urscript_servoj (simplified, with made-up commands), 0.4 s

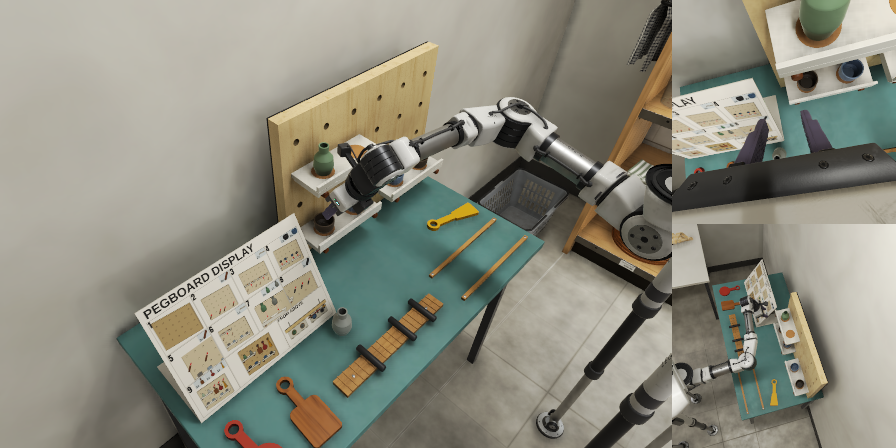R joints 24 101 -87 90 69 -89 -97, 865 173 1056, 51 -15 -85, -29 -96 0, 46. Torso joints 665. Base. Camera 481 894 1801, 34 -63 -70, -88 -48 1
servoj([0.4119, 1.7711, -1.5186, 1.5644, 1.2118, -1.5547, -1.6966])
rq_move(148)
set_torso([0.665])
set_base([0.000, 0.000, 0.0000])

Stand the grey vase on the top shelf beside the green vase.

servoj([0.3249, 1.6846, -1.6193, 1.6572, 1.1209, -1.5489, -1.5005])
set_torso([0.664])
set_base([0.000, 0.000, -0.0001])
